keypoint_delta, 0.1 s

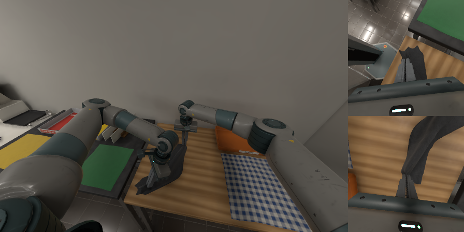R 67 574 501, 0 100 0, -99 0 16, 4. L -112 572 254, -34 93 -16, -42 0 91, 3. Base. Camera 1473, 0 59 81, 100 0 0

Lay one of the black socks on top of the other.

R474541518496500503505500501 L474540518502500498498500506 B500500500
